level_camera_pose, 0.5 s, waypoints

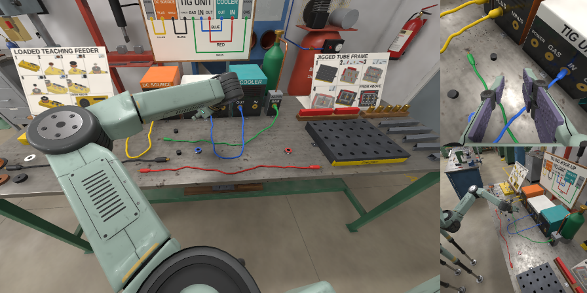R -90 369 567, -47 70 54, 62 -18 77, 30. Base. Camera 502, 0 70 72, 100 0 0
R478592392453570554562482577030 B500500500

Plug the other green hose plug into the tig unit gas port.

R452603385442569543538476589030
